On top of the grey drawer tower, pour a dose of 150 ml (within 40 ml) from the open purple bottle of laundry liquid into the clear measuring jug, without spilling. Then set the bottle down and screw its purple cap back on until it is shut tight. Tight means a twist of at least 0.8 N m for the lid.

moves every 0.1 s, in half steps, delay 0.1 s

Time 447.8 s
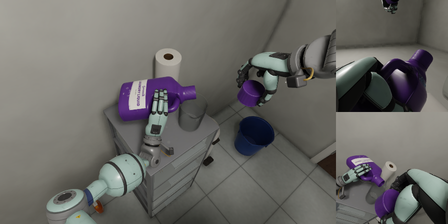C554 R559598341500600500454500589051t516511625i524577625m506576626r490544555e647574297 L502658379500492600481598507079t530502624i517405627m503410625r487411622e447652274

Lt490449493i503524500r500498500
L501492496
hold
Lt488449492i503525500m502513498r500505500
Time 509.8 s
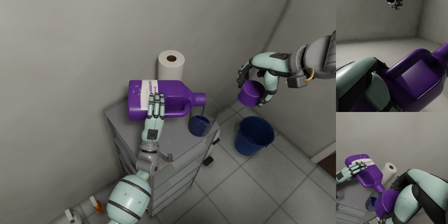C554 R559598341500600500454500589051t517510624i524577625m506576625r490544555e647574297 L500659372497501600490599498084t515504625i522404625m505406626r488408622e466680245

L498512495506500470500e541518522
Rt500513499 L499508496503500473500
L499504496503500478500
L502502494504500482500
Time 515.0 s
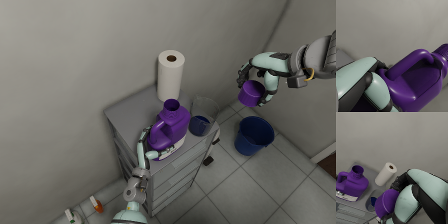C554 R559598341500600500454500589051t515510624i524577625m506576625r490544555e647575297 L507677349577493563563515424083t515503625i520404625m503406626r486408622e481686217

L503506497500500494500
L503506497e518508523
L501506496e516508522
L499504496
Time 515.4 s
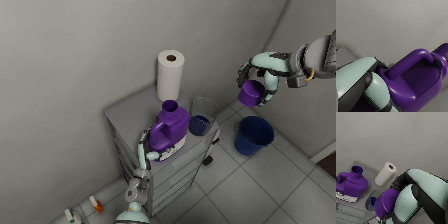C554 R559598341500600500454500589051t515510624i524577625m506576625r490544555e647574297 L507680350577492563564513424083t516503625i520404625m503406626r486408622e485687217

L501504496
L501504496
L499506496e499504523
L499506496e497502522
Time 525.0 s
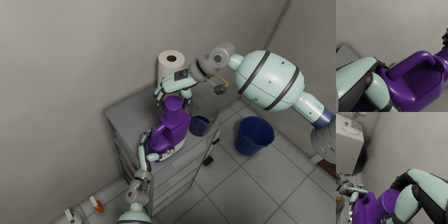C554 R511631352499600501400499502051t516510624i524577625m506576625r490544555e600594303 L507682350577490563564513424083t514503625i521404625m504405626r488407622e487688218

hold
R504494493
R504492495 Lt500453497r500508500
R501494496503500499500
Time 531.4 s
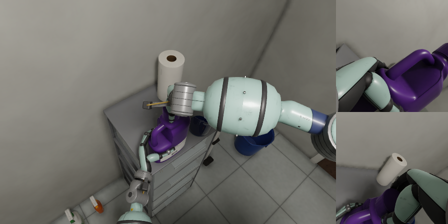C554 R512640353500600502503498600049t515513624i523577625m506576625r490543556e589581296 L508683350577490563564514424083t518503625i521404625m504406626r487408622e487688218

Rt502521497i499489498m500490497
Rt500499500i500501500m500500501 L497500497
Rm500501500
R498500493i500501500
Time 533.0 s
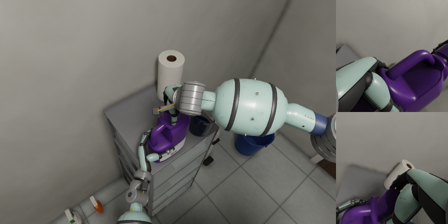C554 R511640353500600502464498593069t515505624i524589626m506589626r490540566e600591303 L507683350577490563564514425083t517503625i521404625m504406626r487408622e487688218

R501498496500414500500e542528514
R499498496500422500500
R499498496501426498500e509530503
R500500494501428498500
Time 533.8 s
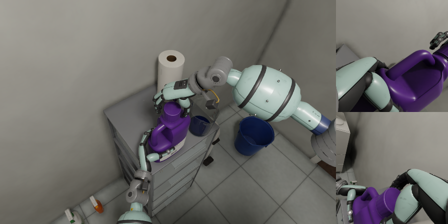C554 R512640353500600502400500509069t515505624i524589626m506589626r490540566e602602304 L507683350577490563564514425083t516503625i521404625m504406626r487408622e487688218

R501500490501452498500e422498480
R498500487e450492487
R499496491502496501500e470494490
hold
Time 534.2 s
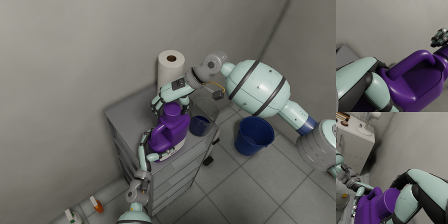C554 R511640352500600502401500488069t515505624i524589626m506589626r490540566e595601302 L507683350577490563564514425083t516503625i521404625m505406626r488408622e487689218

hold
hold
Rt500503500i500497500m500497500
Rt500507500i500494500m500493500
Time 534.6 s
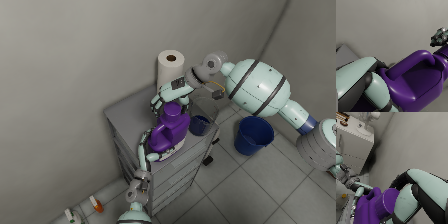C554 R511640352499600502401500488068t515505624i524588626m506588626r490540566e595601302 L507683350577490563564514425083t516503625i521404625m505406626r488407622e488688218

Rt500510500i500491500m500490500
Rt500511500i500489500m500489500
Rt500498500i500489500m500489500
Rm500489500
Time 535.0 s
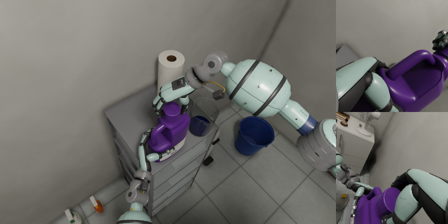C554 R511640353500600502401500488053t515510625i524578626m506577626r490540566e595601302 L507683350577490563564514425083t516503625i521404625m505406626r488407622e488688218

Rt501510499i500497499m500497498
Rt502533495i499492498m500493497r500500497
Rt504549486i498485496m500486494
Rt505549484i498479495m499481493r500500497
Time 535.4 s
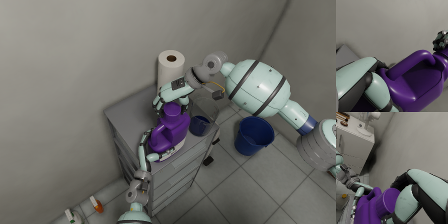C554 R511640353500600502401500488050t515512624i524577625m506576625r490540564e595601302 L507683350577490563564514425083t516503625i521404625m505406626r488407622e488688218

R501496492502512501500t505548484i497475494m499476492r500500497
R500496494502536501500r500500497e521490507
R500496494502554501500
R500496494501558503500t506548483i498475494r500501497
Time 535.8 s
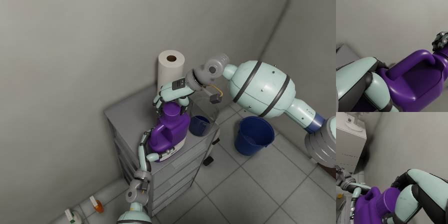C554 R511640353500600502400500505049t514513625i523577625m505576625r490540561e600599304 L507683350577490563564514425083t516503625i521404625m505406626r488408622e487688218

R498496495499562504500
R498496495499566502500
R498496495501568503500r500501498e499482497
R499496496501568503500e489506501
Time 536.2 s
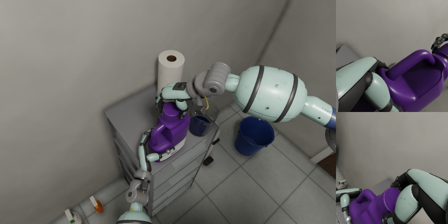C554 R511640353500600503416499555049t514513625i524577625m505576626r490541558e607589304 L507683350577490563564514424083t516503625i521404625m504406626r488408622e487688218

R499496496499570502500e477522500
R498496495499578502500r500501498e463524496
R498494495501588504500e448516491
R496494492501594503500e429520484
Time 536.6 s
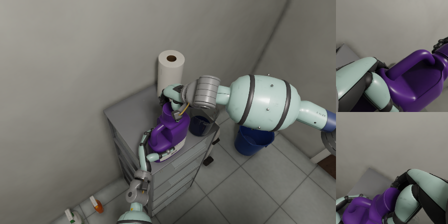C554 R511641353500600502459498591049t513513624i524577625m505576626r490543556e601590303 L507683350577490563564514424083t517503625i521404625m504406626r487408622e487688218

R498494495501592503500e418532480
R498494495501562503500e438534485
R502494494
R504496495500506500500
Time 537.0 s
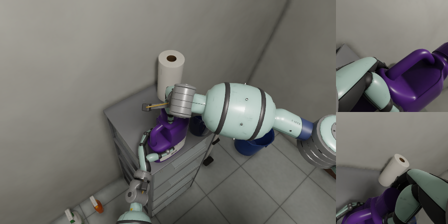C554 R510640352499600502502498600049t513513624i524577626m505576626r490543555e590594300 L507683350577490563564514424083t517503625i521404625m504406626r487408622e487688218

hold
Rt507542488i498478495m500479493
Rt503518498i499491499m500491498
Rt500499500i500501500m500500501
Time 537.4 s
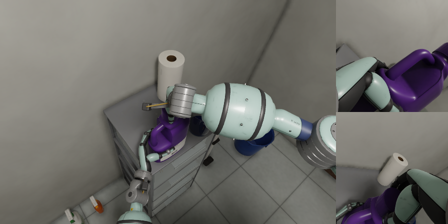C554 R511640353499600502503498600049t513513625i524577626m506576626r490543555e590594300 L507683350577490563564514424083t517503625i521404625m504406626r487408622e487688218

Rm500501500
R501496496i500501500
Rt501500500i500501500m500501499
Rt501499500i500502500m500501500 L499500496
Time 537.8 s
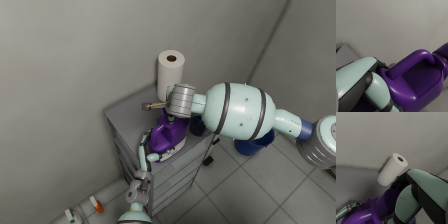C554 R511640353499600503503497600054t512510624i524579626m505579626r490543555e590594300 L508683350577490563564514424083t517503625i521404625m504406626r487408622e488688218

Rt501496499i500506499m500505499r500499502
Rt502494499i500508500m501509499r500499505
Rt502494500i500510500m501512499r500499505
Rt502497500i500506500m501507499r500499505
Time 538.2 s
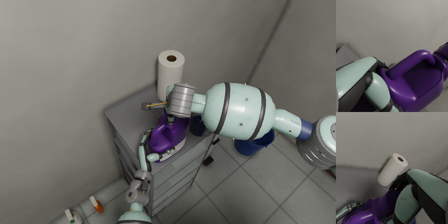C554 R511640353499600502503498600068t514505624i524587626m506588625r490542559e590594300 L508683350577490563564514425083t516503625i521404625m504406626r487408622e487688218

Ri499502500m500501500r500499505
R501498496501498498500t500501500i499499500r500499505
R499498496501470498500
R499500496501432498500i500499500
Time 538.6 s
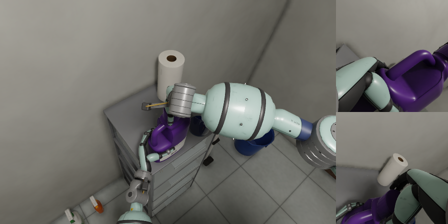C554 R510640353500600503494497600070t515504624i523589626m506589625r490540565e592594301 L507683350577490563564514425083t516503625i521404625m504406626r488408622e488688218

R503500497501414498500
R505500498500410500500e561532519
R501500496498414499500e538514511
R499498496501420498500e524498504
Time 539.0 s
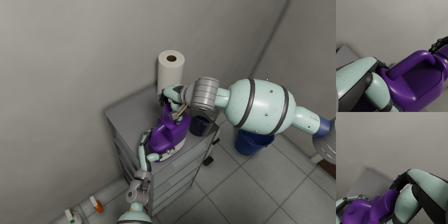C554 R511640353500600502435498576069t515505624i524589626m506589625r490541566e605597305 L508683350577490563564514425083t516503625i521404625m505406626r488407622e487688218

R499496496501426498500
R501496496500430500500
R500500494498430499500
R503500492501432498500
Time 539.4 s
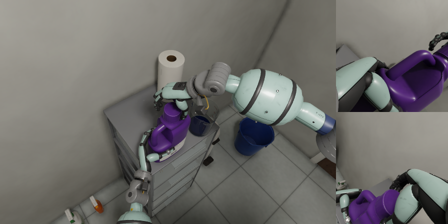C554 R511640353500600502405499532069t515505624i524589626m506589625r490541566e606600305 L507683350577490563564514425083t516503625i521404625m505406626r488407622e488688218

R503502492501434498500
R501500490501438498500e422500482
R499500489501456498500e429488478
Re454490486
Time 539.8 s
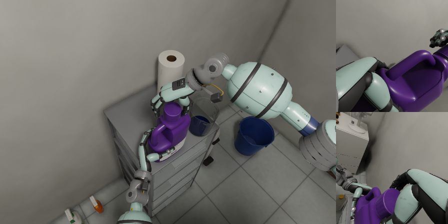C554 R510640353500600502400500490069t515505624i524589626m506589625r490541566e596601303 L507683350577490563564514425083t516503625i522404625m505406626r488407622e488688218

R501498490500496500500
Lt498455497m500519499
hold
Rt500502500m500499500
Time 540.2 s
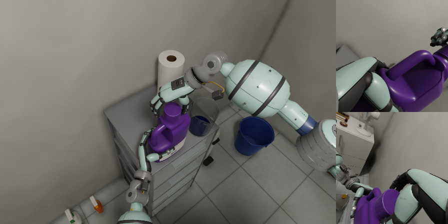C554 R510640352499600502401500488069t515505624i524589626m506589625r490541566e595601302 L507683350577490563564514425083t516503625i522404625m505406626r488407622e488688218

Rt500506500i500496500m500496500
Rt500509500i500493500m500492500
Rt500501500i500490500m500490500
Ri500489500m500489500
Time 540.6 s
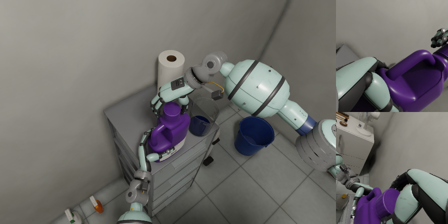C554 R510640352500600502401500488059t515508624i524582626m506582625r490541566e595601302 L507683350577490563564514425083t516503625i521404625m505406626r488408622e488688218

Ri500489500m500489500
Ri500489500m500489500
Rt501505501i500499500m500500499
Rt502526498i499493498m500494497r500500499
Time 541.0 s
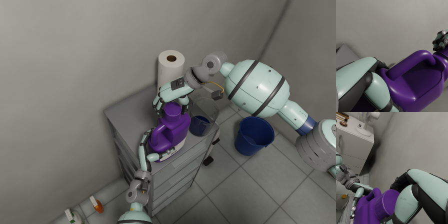C554 R510640352499600502401500488053t515504624i524573626m506572626r490541566e595601302 L508683350577490563564514425083t516503625i522404625m505406626r488407622e488688218

Rt503544491i498486496m500487494r500500497
Rt504550485i498478493m499480492
Rt505547486i498477493m499479492r500500497
Rt505548485i497474492m499476491r500500497e480492491
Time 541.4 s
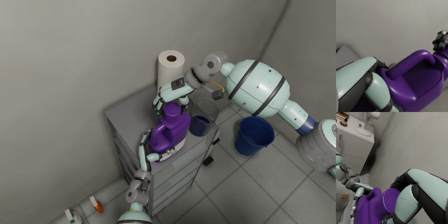C554 R510640353500600502401500488049t514511624i524575625m506574625r490541563e595601302 L507683350577490563564514425083t516503625i522404625m505406626r488408622e488688218

hold
R502498494503508499500r500500497
R499498496502530501500
R501496496501550503500r500501497e535486510
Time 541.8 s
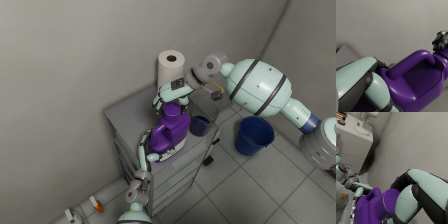C554 R510640353500600502400500498049t514511624i523574625m505574625r490541559e598598303 L507683350577490563564514424083t517503625i521404625m505406626r488408622e487688218

R502496494501558503500t505544488i498477494m500479493r500501497
R500496494501560503500t504536492i498481496m501483495
R498496493501562503500r500501498
R498496495499564502500t505540489i498479494m500480493
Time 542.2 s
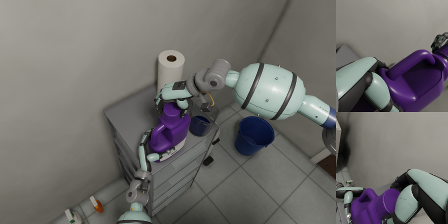C554 R511640353500600503409499540049t514510624i524575626m506574625r490542556e606588303 L508683350577490563564514424083t517503625i521404625m505406626r488408622e487688218

R498496495499566502500t506544487i498476493m499478492r500502499e487486494
R498496493501568503500t506548484i497474492m499476490r500501500e484510499
R498496493501572503500m499476491e472526501
R498496495499582504500e458540500
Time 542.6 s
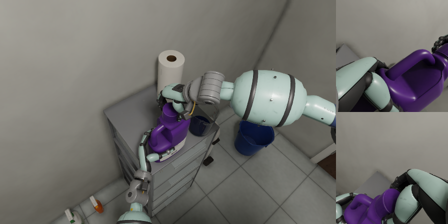C554 R511641353500600503439498579049t512511624i524574625m506574625r490543555e603585302 L508683350577490563564514424083t517503625i521404625m505406626r488408622e487688218

R498496495499584504500t508548485e448550497
R498496495499572502500t514549485m499475490
R500496494500562500500t520549485i496477493
R504498495500480500500t524549485e513510506 L499494496503500499500
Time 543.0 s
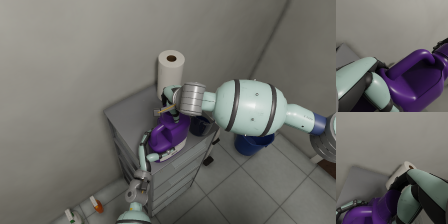C554 R510641353499600503486497599047t500511622i525571625m508575626r490543556e594589300 L508683350578490562563514423083t517504625i521404625m505406626r488408622e486688218

Rt527549485m497473489 L499494497503498499500
hold
hold
R496498494500504500500t519551483i497476492m499475490
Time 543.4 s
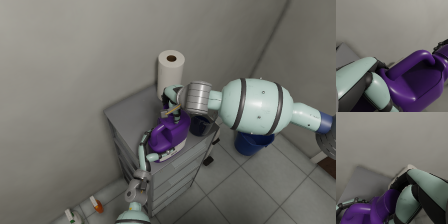C554 R511641353499600502466497594049t510510624i524573626m506574626r490543556e599589302 L508683350578490562562513423083t516504625i521405625m504406626r487408622e486688218

R496498492500508500500
R498498493500514500500e484520499
R501500496500518500500
R501500496499522502500e479526499
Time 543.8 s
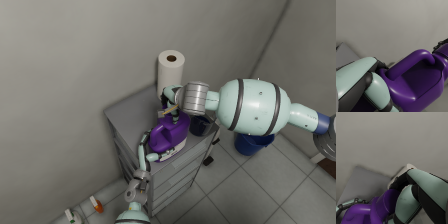C554 R510640353500600503471497596049t510510624i525573626m508574626r490543556e598589302 L507682350578489561562513423083t516504625i521405625m504406626r487408622e486688218

R499500496499524502500t521551483i495476492 L501496496
R499500496500524500500
R500498494500520500500
hold
